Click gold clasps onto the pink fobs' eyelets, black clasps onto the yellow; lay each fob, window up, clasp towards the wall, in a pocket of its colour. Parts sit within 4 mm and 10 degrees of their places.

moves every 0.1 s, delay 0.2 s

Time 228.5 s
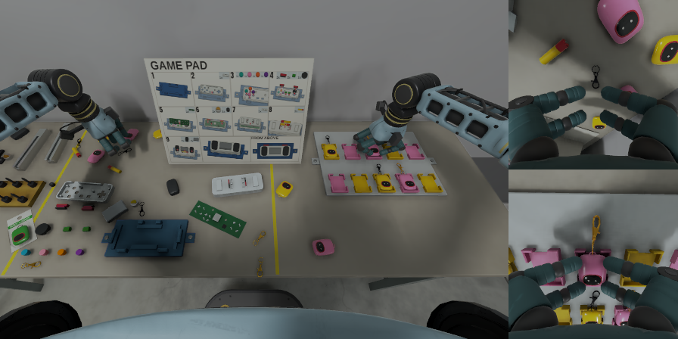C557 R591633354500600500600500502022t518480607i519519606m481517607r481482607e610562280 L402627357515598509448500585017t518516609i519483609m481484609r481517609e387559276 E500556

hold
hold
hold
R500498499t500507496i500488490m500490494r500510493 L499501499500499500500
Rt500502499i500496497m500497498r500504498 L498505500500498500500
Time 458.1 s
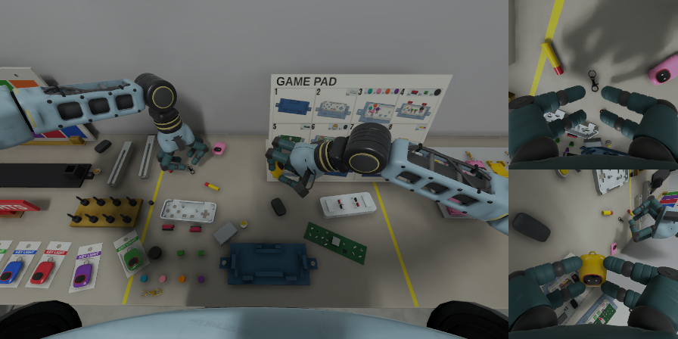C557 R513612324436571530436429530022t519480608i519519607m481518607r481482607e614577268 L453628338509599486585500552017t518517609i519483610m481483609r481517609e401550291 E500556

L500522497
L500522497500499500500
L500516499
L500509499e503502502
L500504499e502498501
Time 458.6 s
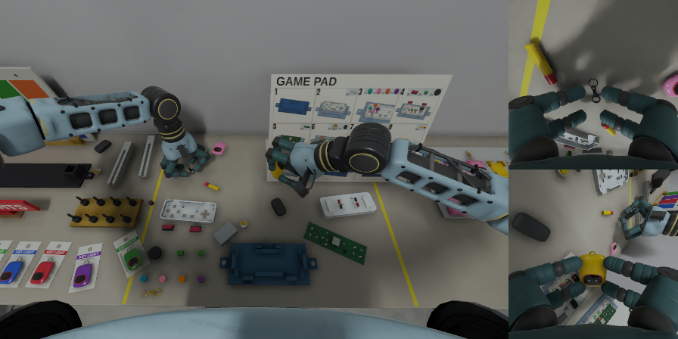C557 R513612324436571530436429530022t519480608i519519607m481518607r481482607e614577268 L454636337509598485585501553017t518517609i519483610m481483609r481517609e402553292 E500556

hold
hold
Lt500495501i500504501m500505500r500495500
hold
Li500504501m500505500r500495500
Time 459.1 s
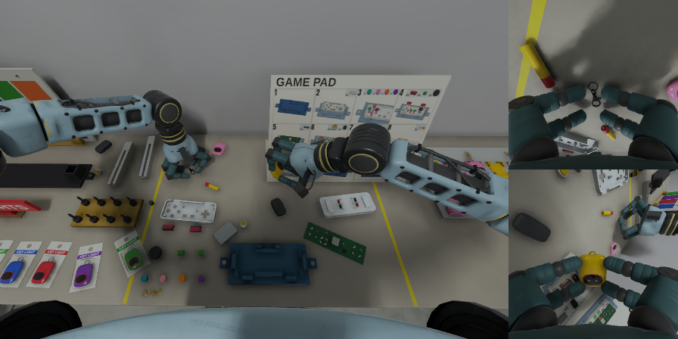C556 R513612324436571530436429530022t519480608i519519607m481518607r481482607e614577268 L453638338509599486584500554016t518516609i519484609m481484609r481517609e402554292 E500556

Lt500495501i500504501m500505500r500495500
Lt501496501i500504501m500505500r500495500
Lt501495501i500504501m500505500r500495500
Lt500496501i500504501m500505500r500495500
Li500504501m500504500r500496500
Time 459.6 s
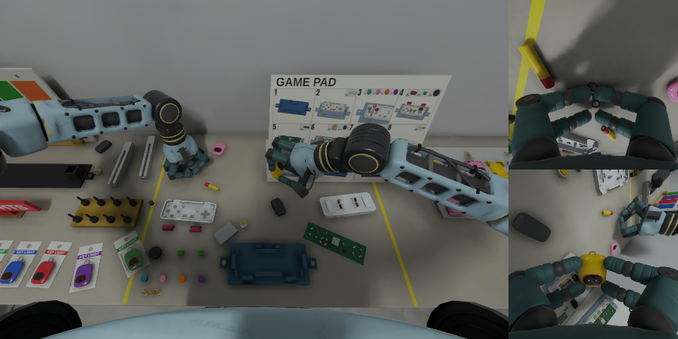C556 R513612324436571530436429530022t519480608i519519607m481518607r481482607e614577268 L454638338509599486584500554000t519507608i519491608m481491609r481509609e402554292 E500556

Lt499501501i500501500m500501499r500499499
Lt500499499i500503498m500503497r500497497
hold
Lt500497498i500503498m500504497r500496497
hold
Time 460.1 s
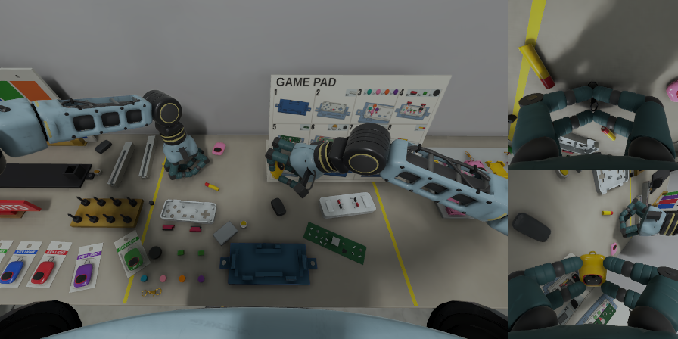C556 R513612324436571530436429530022t519480608i519519607m481518607r481482607e614577268 L453638338509599486584500554000t518506609i519492608m481494609r481506609e402554292 E500556

hold
R500499498497502501500 L500498499
R500499497493505502500 L500492499
R500499494482512505500 L500479499500501499500
R501499491471520508500 L501464498501504498500
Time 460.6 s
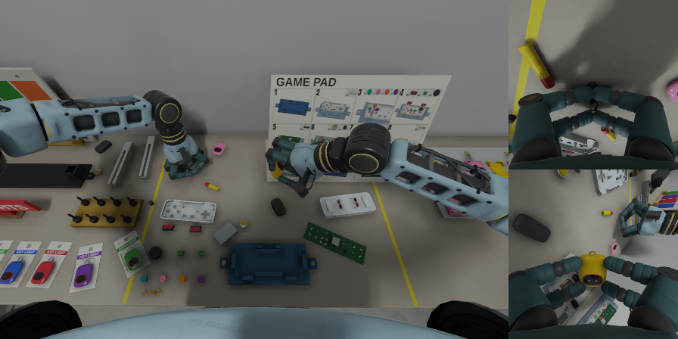C557 R513612324436571529437429532022t519480608i519519607m481518607r481482607e614577268 L454638338509598485584500554000t518506608i519492608m481494609r481506609e402554292 E500556

R501500488460527509500 L504453496503513495500
R501500486454532509500 L508449494506523492500
R502500486451534507500 L512455492510536488500e485487487
R502499485451535505500 L515465490514545486500e485490486
R501499486450536503500e496501506 L517479488517551485500
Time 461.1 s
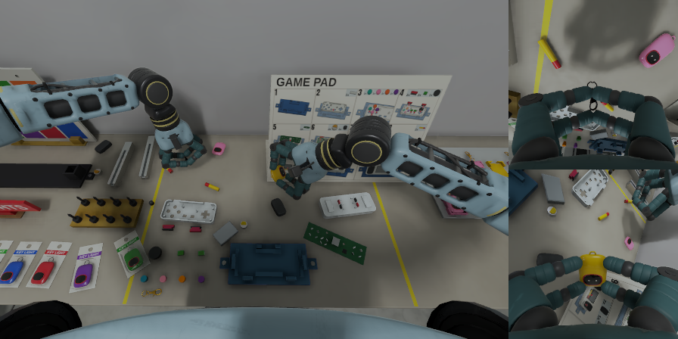C557 R513612320435575515464453580022t519480608i519519607m481518607r481482607e613578269 L455621337513598488592492538000t518506608i519492608m481494609r481506609e398549289 E500556

R501499485450536501500 L518489488519553485500
R502499486450536499500 L518496489521553486500
R502500485450536496500 L518499489523552487500
R501500486450536494500 L518499489526552488500
R501500486451535492500 L518500488527551490500
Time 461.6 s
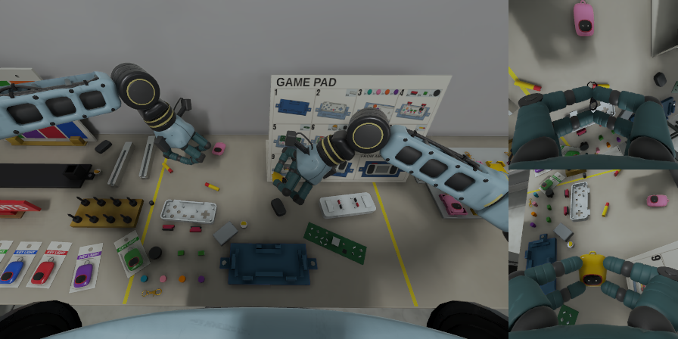C557 R514612313435575491521529593022t519480608i519519607m481518607r481482607e611579271 L464614332530595500584473453000t518506608i519492608m481494609r481506609e391548282 E500556

R501500486454532490500 L518500488529551491500
R502500487458528490500 L518500488531550492500
R501500490469521492500 L518500488533549494500e491508488
R501500494481513494500 L518500488535547495500e493507489
R500500497491507497500 L519500488536546496500e493505490
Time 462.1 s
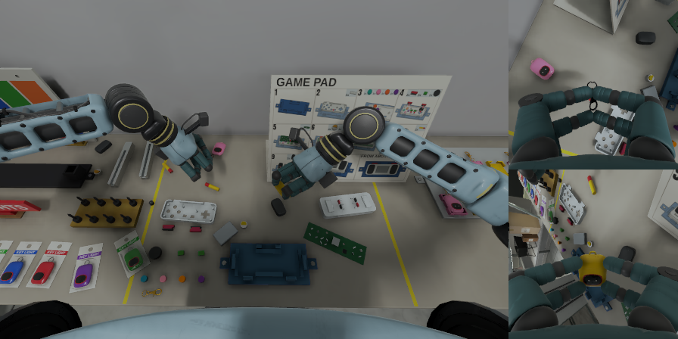C557 R515612307436572473558568544022t519480608i519519607m481518607r481482607e609580273 L471614328545589510531495405000t518506608i519492608m481494609r481506609e387552277 E500556

L519501488537545497500
L519501488539544499500
R498499499 L521500489539542499500
R490499498 L525500492536536500500
R481499498 L530501496530528500500
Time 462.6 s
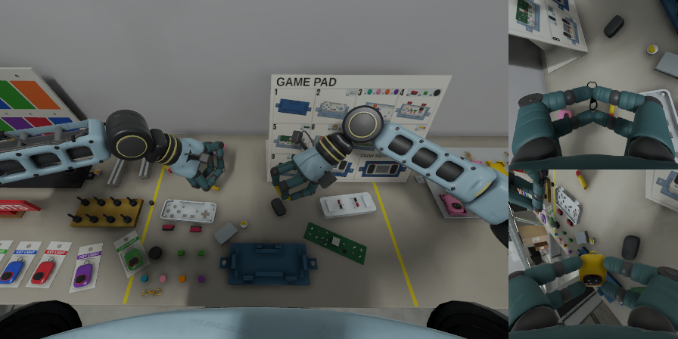C557 R515612306436571470564571530022t519480608i519519607m481518607r481482607e609580274 L481614323561577522463551422000t518506608i519492608m481494609r481506609e383555272 E500556

R472500498 L534502501520518501500
R468500498 L534502504e520504526
R473499498500500500500e483503515 L529500502504504500500
R481499497 L521498497
R490499497 L512497494
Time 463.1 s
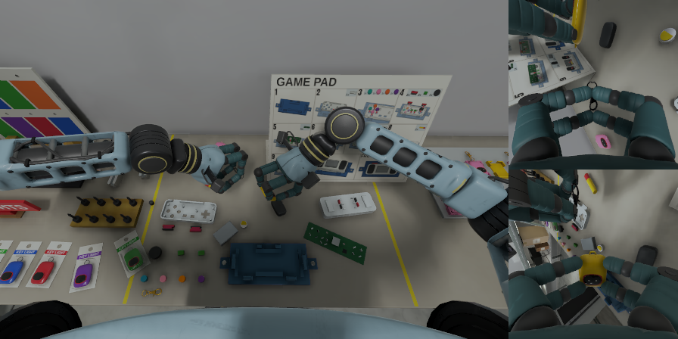C557 R504612306436571470564571530022t519480608i519519607m481518607r481482607e602582279 L494615324566570525445569452000t518506608i519492608m481494609r481506609e389558280 E500556

L507497493
hold
hold
hold
hold
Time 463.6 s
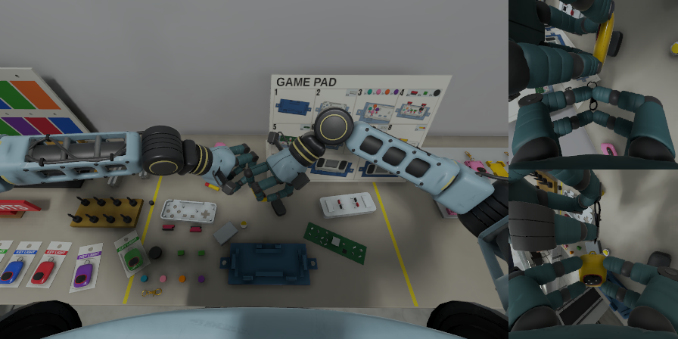C557 R501612305436571470564571530022t519480608i519519607m481518607r481482607e600582281 L497614322567570525445569453000t518506608i519492608m481494609r481506609e391558282 E500556

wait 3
L499499498502498501500
L498499498504495502500
L498498496507492504500
L499497495509491504500
L500496493507492503500
L502496493505495501500
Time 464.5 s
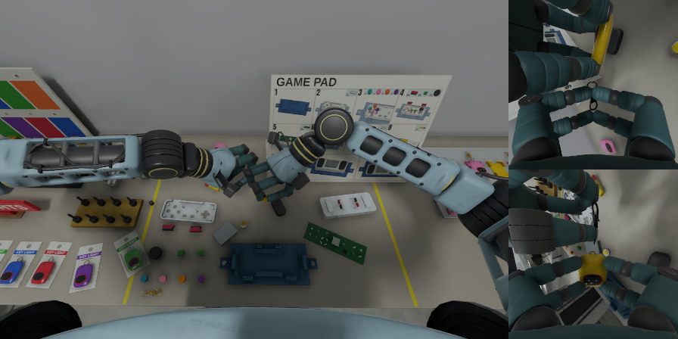C557 R502612305436571470564571530022t519480608i519519607m481518607r481482607e600582281 L497614322564571531446570453000t518506608i519492608m481494609r481506609e391559281 E500556

L502498492
L502499493
L502499495
hold
hold
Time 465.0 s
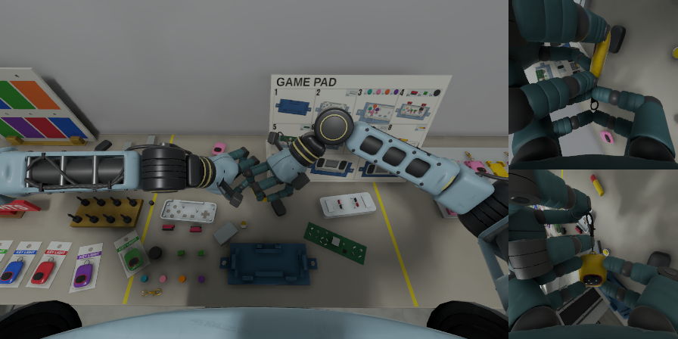C557 R502612305436571470564571530022t519480608i519519607m481518607r481482607e600582281 L497613320560570540448572454000t518505608i519492609m481494609r481506609e391562281 E500556

hold
Lt500497498i500506496m500506496r500495496
L501499497501500501500t500495497i500508495m500508495r500492495
L502499497503500502500
L502498496504499502500m500507495r500492495
L503498494504499502500
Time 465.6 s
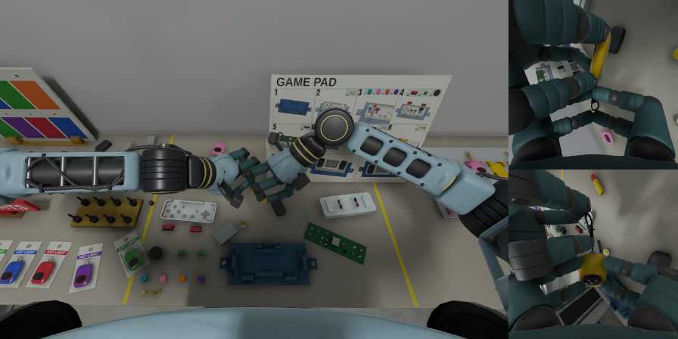C557 R502612305436571470564571530022t519480608i519519607m481518607r481482607e601582280 L497613319559570540448572454000t518505608i519492609m481495609r481506609e391562281 E500556

L504498492
L505498492
L504499493
hold
hold
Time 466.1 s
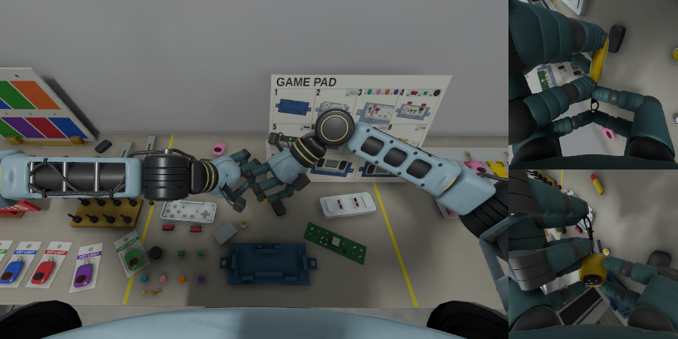C557 R502612305436571470564571530022t518480608i519519607m481518607r481482607e601582280 L498612319557569544446572456000t518505609i519492609m481495609r481505609e392563282 E500556

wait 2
L502499496
L501499498
L500499501
L500499502
L499499502i500509494
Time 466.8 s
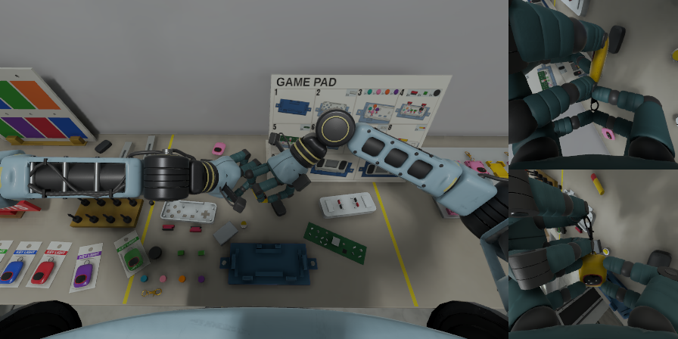C557 R502612305436571470564571531022t518480608i519519607m481518607r481482607e601582280 L498612319557569544447572456000t518505609i519492609m481495609r481505609e392563282 E500556

Lt500499498i500505496m500503496r500497496
L500499501t500506500i500497499m500495499r500505499
Lt500511500i500492500m500490500r500510500
Lt500511501i500491501m500490501r500510501
Lt500507501i500491501
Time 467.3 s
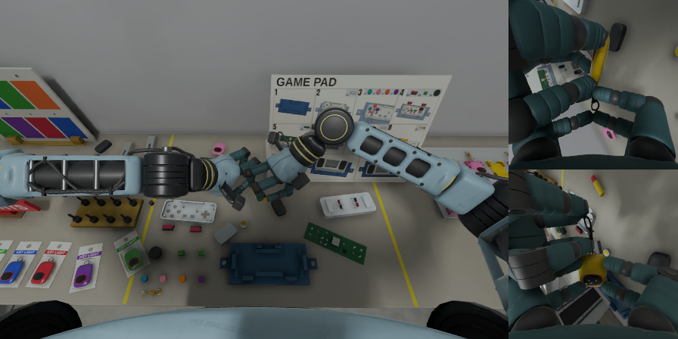C557 R502612305436571470564571531022t518480608i519519607m481518607r481482607e601582281 L497612320557569544446572456000t518508608i519491608m481492608r481508608e391562282 E500556

Li500494500
Li500496500
L500500499
L499500502
R501500498 L497500505
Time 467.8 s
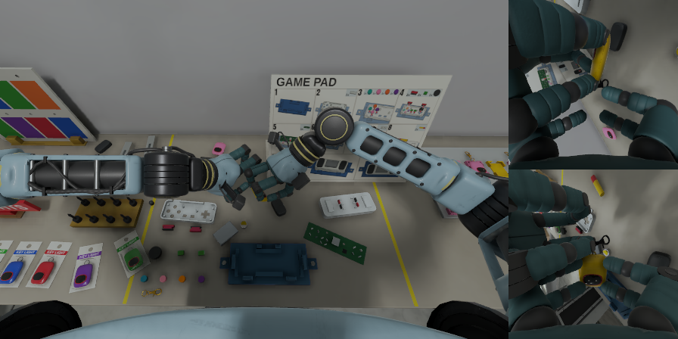C557 R502612305436571470564571530022t518480608i519519607m481518607r481482607e601582281 L497612320557569544446572456020t518517609i519481609m481484609r481516609e392562282 E500556

R503500495 L494499509i500501500
R506500493 L491499511i500502500
R515499493 L483499509i500503500
R523497495 L473500507500498499500t500506500i500496500m500494500r500506500e482489481
R529488497 L461500508497492497500t500510502i500491502m500489502r500511502e477489472
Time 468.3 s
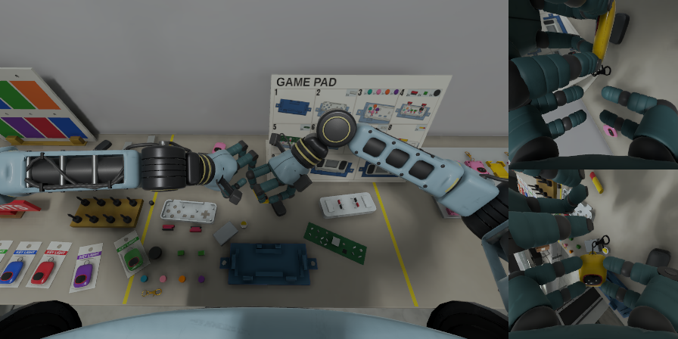C557 R503612304436571470564571530022t518480608i519519607m481518607r481482607e602582280 L495612323557569544446572456019t518517609i519482609m481484609r481516609e391562281 E500556

R531476501500500498500 L451500513493484494500
R536460507500502495500 L443500522489474489500
R544447515500503491500 L437500529486465485500r500503501
R555438522501505487500 L435500533485460481500
R565434527501506484500 L433500534485458479500
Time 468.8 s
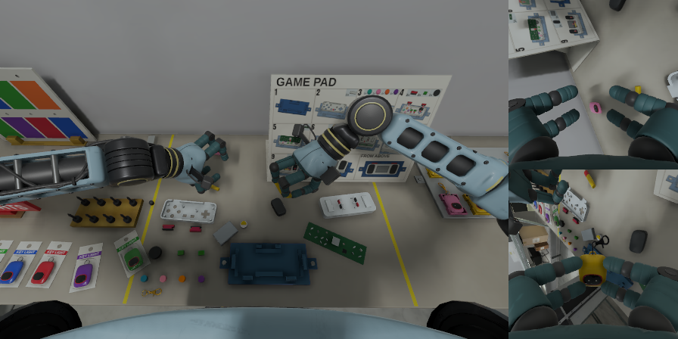C556 R516603305438573471567568530022t518480608i519519607m481518607r481482607e609577275 L476612330554568550464572440037t518527611i519474611m481474611r481526611e382558269 E500556

R571432530502507482500 L433500535486458477500
R573431531502507482500 L433499536488458475500
R574432531502508482500e501458508 L433500536490458473500
R574435530503508482500e501451505 L432500536491459471500e498500490
R574444530504508482500e500447501 L432500536493460469500e497497491
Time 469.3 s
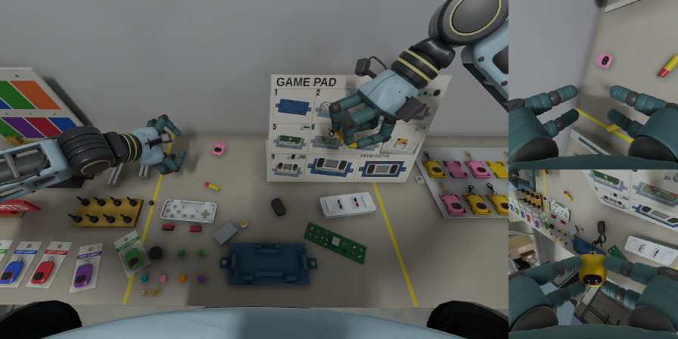C556 R545576318454586479583550524022t518480608i519519607m481518607r481482607e614562275 L448612345541565564530557423037t518527611i519473611m481473611r481527611e376557256 E500556

R574455530504509482500e500445495 L432500535494461468500
R574472530504509482500t500509494i500484487e499451492 L434503534495463468500
R575485530505510482500e498460492 L438508532497466469500
R576493530506510482500e496472496 L451515526498473474500
R575497531507510482500e494481501 L465520519500481481500
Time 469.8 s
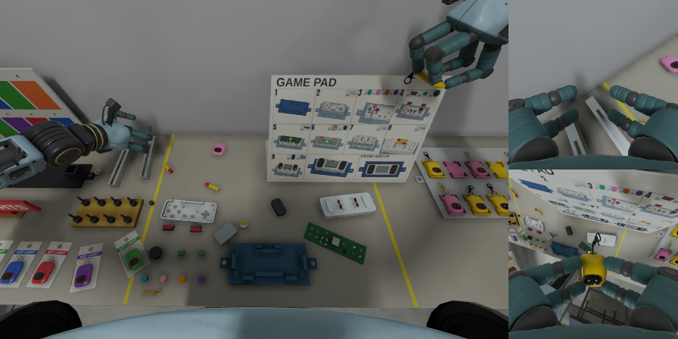C556 R579557333476596489596525513022t518480607i519519607m481518607r481482607e615538274 L416614363527556579589516458037t518527611i519473611m481473611r481527611e375557252 E500556

R571498529507509483500 L481519510500489490500
R564499525506508485500 L491514504500495496500
R547499518505506488500 L498507501
R529499510
R514499505502502495500
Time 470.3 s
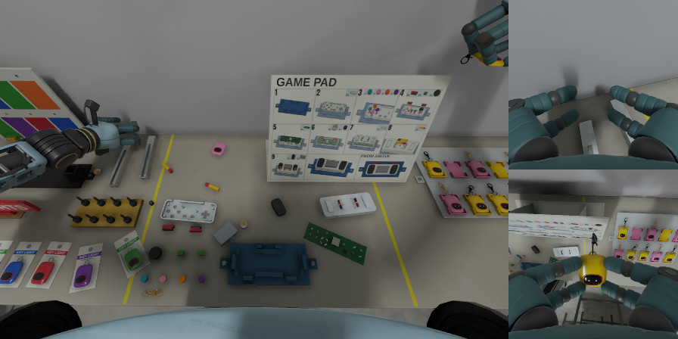C557 R606556344494600497600506503022t518480607i519519607m481518607r481482607e613533275 L406620368522552582597500474037t518527611i519473611m481473611r481527611e376560254 E500556

hold
R502499500
hold
hold
hold
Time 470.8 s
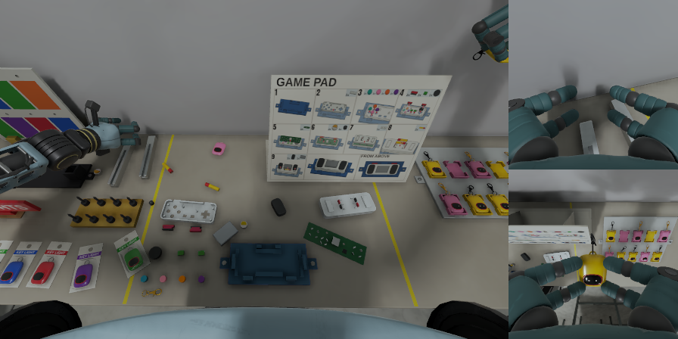C557 R612556346500600500600500500022t518480607i519519607m481518607r481482607e612532276 L407620368522552583597500474037t518527611i519473611m481473611r481527611e376560255 E500556

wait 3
B500497500
B500489500
L502499499 B500478500
B500466499
Rm500488493r500513489 B499456499
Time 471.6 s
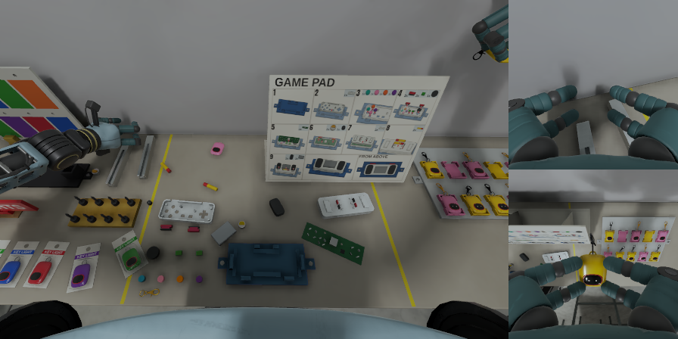C557 R612556346501600500600499500022t518480607i519519607m481518607r481482607e613532276 L407621368522552583597500474037t518527611i519473611m481473611r481527611e378560255 E500556

B499448499
B500442499
B500439499
B499439499
B499440499
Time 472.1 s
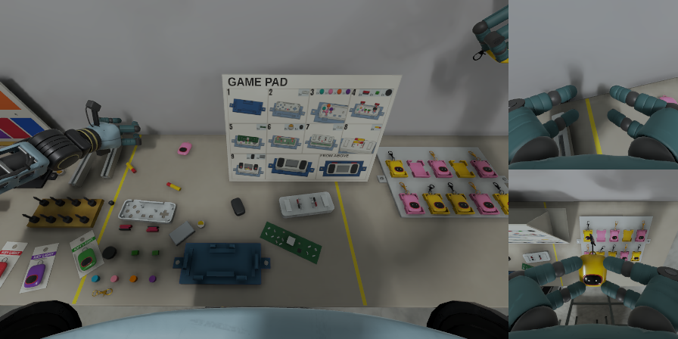C557 R612556346500600500600500500022t518480607i519519607m481518607r481482607e612532276 L407620368522552583597500474037t518527611i519473611m481473611r481527611e376560255 E500556

B500444499
B500450499
B500458499
B500467500
B500478500
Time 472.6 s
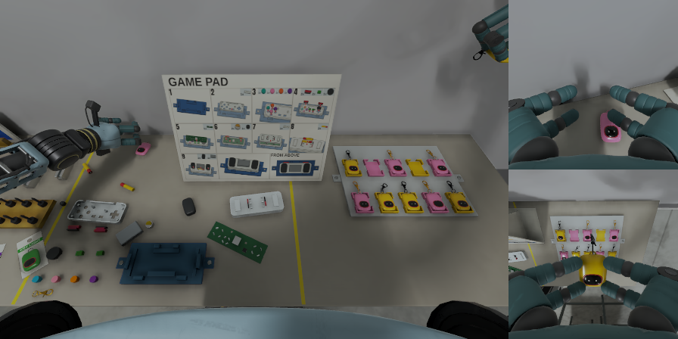C557 R611557346500600500600500500022t518480607i519519607m481518607r481482607e608532276 L406620368522552583597500474037t518527611i519473611m481473611r481527611e373560255 E500556

B500490500
hold
hold
hold
hold
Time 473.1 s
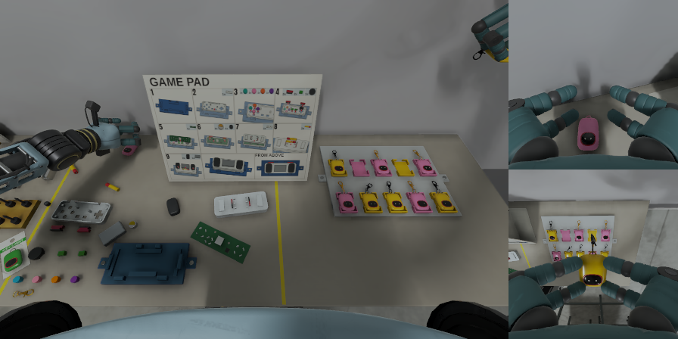C557 R611556346500600500600500500022t518480607i519519607m481518607r481482607e611532276 L406621368522552583597500474037t518527611i519473611m481473611r481527611e376560255 E500556

hold
hold
hold
hold
hold
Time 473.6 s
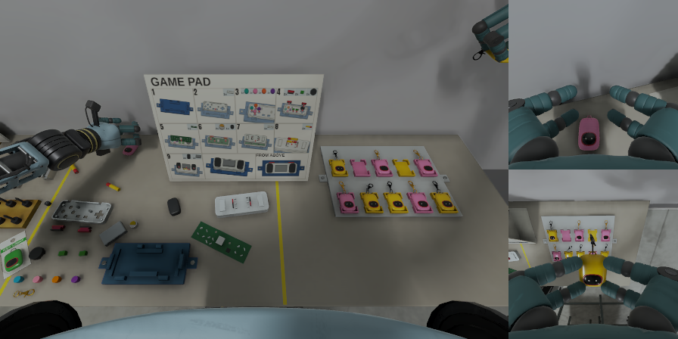C557 R611556346500600500600500500022t518480607i519519607m481518607r481482607e611532276 L407620368522552583597500474037t518527611i519473611m481473611r481527611e376560255 E500556

R500500500
hold
R499502500
R499511499
R499523498
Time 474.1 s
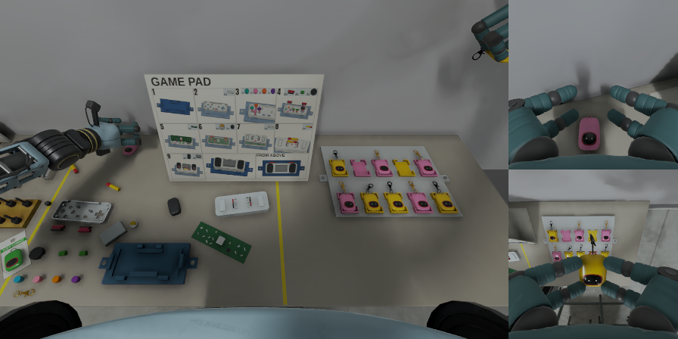C557 R611557346500600500600500500022t518480607i519519607m481518607r481482607e611532276 L407620368522552583597500474037t518527611i519473611m481473611r481527611e376560255 E500556

R500539498
R501552498
R501561499
R500564499
R500565499e508519492
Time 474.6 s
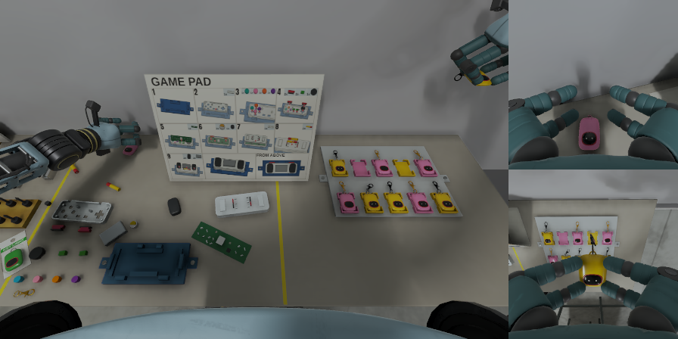C557 R611574346500600499600500500022t518480607i519519607m481518607r481482607e616539273 L407620368522552583597500474037t518527611i519473611m481473611r481527611e376560255 E500556

R500565498e506517494
R500565498
R500563498
R500558498
R500550498501500500500
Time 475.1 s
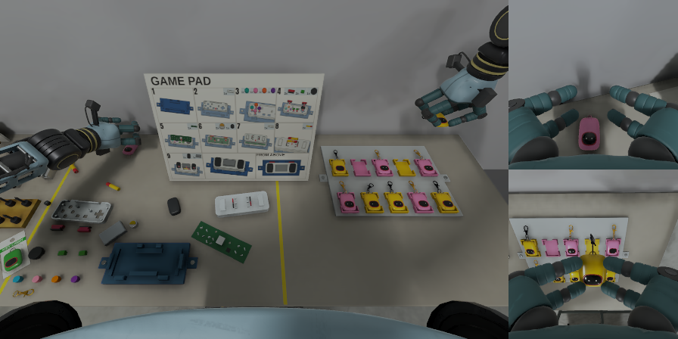C557 R611599347500600499600500500022t518480607i519519607m481518607r481482607e618545271 L407620368522552583597500474037t518527611i519473611m481473611r481527611e376560255 E500556

R500534499
R500519499
hold
hold
hold
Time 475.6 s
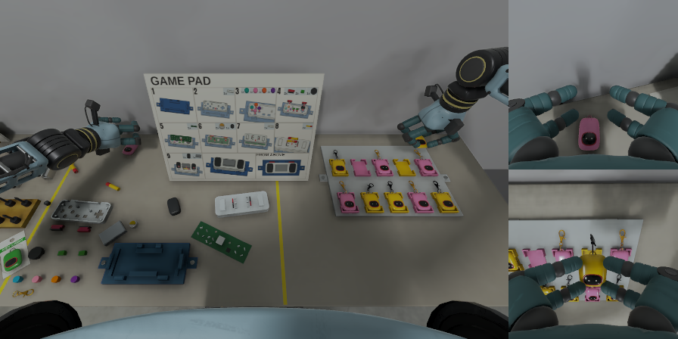C557 R611616346500600500600500500022t518480607i519519607m481518607r481482607e618551270 L407620368522552583597500474037t518527611i519473611m481473611r481527611e376560255 E500556

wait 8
R499502498
R499506497
R499515495
R499523493500499500500
R499528493r500513490
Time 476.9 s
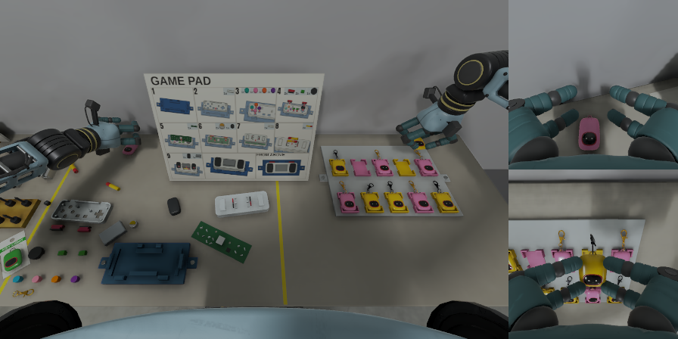C557 R611617346500600500600500500022t518480607i519519607m481518607r481482607e619551270 L407620368522552583597500474037t518527611i519473611m481473611r481527611e376560255 E500556

R499526493
R499521492
R500516489
R500512487e504499492
R500511486
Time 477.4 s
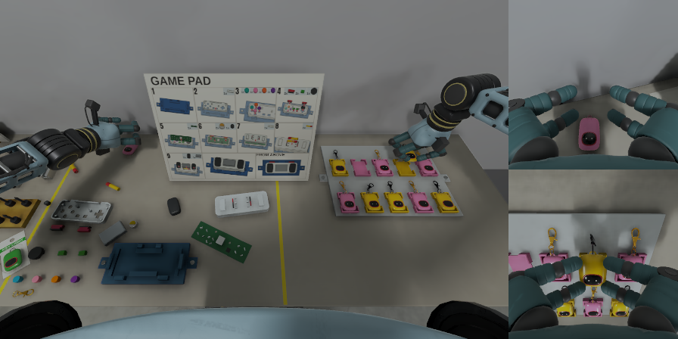C557 R611628343500600500600500501022t518480607i519519607m481518607r481482607e619554269 L407620368522552583597500474037t518527611i519473611m481473611r481527611e376560255 E500556

R500511488
R501513492
R501510496
R500507497
R500504498
